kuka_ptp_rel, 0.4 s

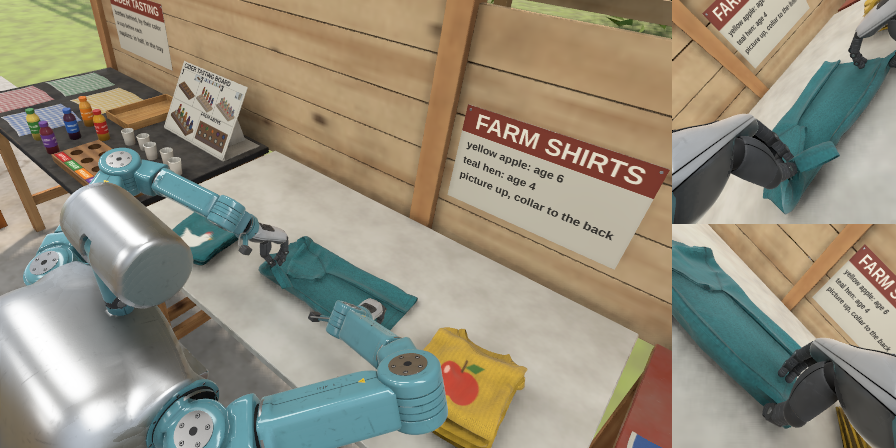R joints 122 41 -125 114 37 -51 93, 604 -168 22, 18 2 -98, 97 13 19, 44, tips 15 18 124, 21 76 125, 4 78 125. L joints 122 40 -105 117 62 -65 73, 561 119 94, 3 -1 -100, -98 21 -3, 0, tips 16 -42 123, 20 -56 125, 4 -53 124. Torso joints 167. Base. Camera -31 -578 906, 61 51 -60, 67 -74 4

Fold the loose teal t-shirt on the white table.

R: PTP_REL {A1 0.40, A2 -0.44, A3 -0.03, A4 0.03, A5 2.86, A6 -1.34, A7 -0.19}
R: GRIP(30.4)
R: SET_thumb({thumb_x 0.2, thumb_y 5.6, thumb_z 0.1})
R: SET_index({index_x 0.0, index_y -5.3, index_z 0.0})
R: SET_middle({middle_x 0.0, middle_y -6.4, middle_z 0.0})
L: GRIP(0.5)
